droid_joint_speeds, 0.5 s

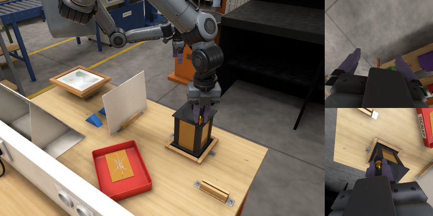R joints -25 131 -21 99 -34 29 -140, 379 -603 182, 0 0 -100, -97 25 0, 19. L joints 22 -1 -4 80 3 -102 2, 556 213 2, 0 0 -100, 0 -100 0, 94. Torso joints 464. Base. Camera 106 -1183 684, 20 78 -59, 97 -25 -1

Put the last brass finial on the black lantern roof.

[-0.03, -0.01, 0.01, -0.01, 0.01, -0.02, 0.00, 0.87, 0.00, 0.00, 0.00, 0.00, 0.00, 0.00, 0.00, 0.00, 0.000, 0.000, 0.000, 0.000]
